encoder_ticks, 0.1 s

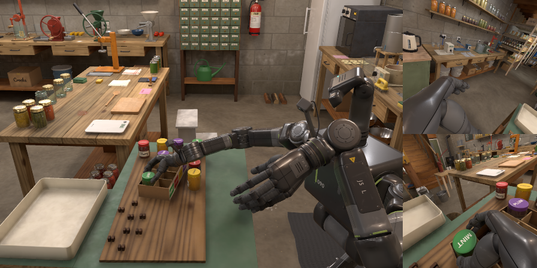R joints 44 62 -39 100 19 -76 128, 587 -473 96, 70 9 -70, 13 -99 1, 56, tips 16 10 125, 24 81 125, 5 80 125, -10 43 56, -22 42 51. L joints 96 41 -37 119 54 -109 113, 483 171 446, 57 -57 -59, -73 -68 -5, 96, tips 15 12 123, 21 -106 124, 4 -106 125, -13 -107 122, -28 -104 102. Torso joints 261. Base. Camera 789 739 871, -30 -85 -43, -94 33 0
2554,2755,1606,3189,2261,1189,3503,56,16,10,125,24,81,125,5,80,125,-10,43,56,-22,42,51,3138,2509,1628,3399,2662,812,3332,96,15,12,123,21,-106,124,4,-106,125,-13,-107,122,-28,-104,102,261,0,0,2048

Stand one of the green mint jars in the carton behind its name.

2554,2755,1606,3189,2261,1189,3503,63,15,7,125,24,86,125,6,85,125,-10,41,62,-21,40,56,3138,2509,1628,3399,2662,812,3332,96,15,12,123,21,-106,124,4,-106,125,-13,-107,122,-28,-104,102,261,0,0,2048
